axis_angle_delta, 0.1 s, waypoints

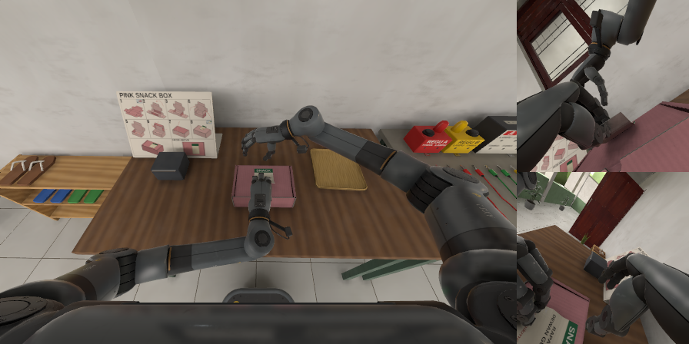R 581 9 959, 4 33 -94, 12 94 34, 60, tips 17 8 123, 27 84 125, 6 85 125, -16 85 121. L 494 -21 899, 82 -1 -58, -58 0 -82, 0, tips 17 -41 122, 24 -53 124, 6 -53 124, -13 -48 120. Base. Head 0 52. Camera 126 0 1426, 62 0 -78, 0 -100 0

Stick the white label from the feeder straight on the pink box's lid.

right position: 0.0 0.0 0.0; gripper: 5.9; thumb: 0.0 0.0 0.0; index: 0.0 0.0 0.0; middle: 0.0 -0.1 0.1; ring: 0.0 -0.1 0.0
left position: 0.0 0.0 0.0; rotation: -0.13 0.48 0.87 0.9; gripper: 0.1; thumb: 0.1 -0.9 -0.3; index: -0.1 0.8 -0.3; middle: 0.0 0.4 -0.2; ring: 0.0 0.0 0.0
base: 0.0 0.0 0.0
